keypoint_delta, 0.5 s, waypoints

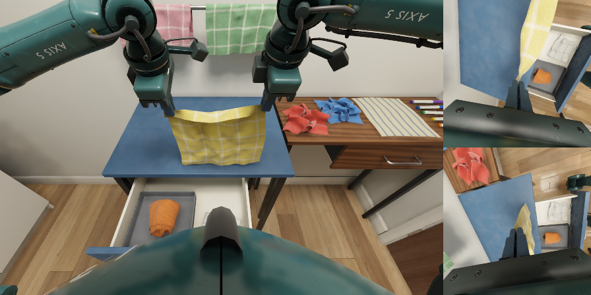R 101 243 350, -1 96 27, 0 27 -96, 2. L -120 256 350, 0 96 26, 1 26 -96, 2. Base. Head 0 48. Camera 666, 0 74 67, 100 0 0

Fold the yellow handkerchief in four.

R499532544504499501503501493 L501533543497502495497499504 B500500500 E500500
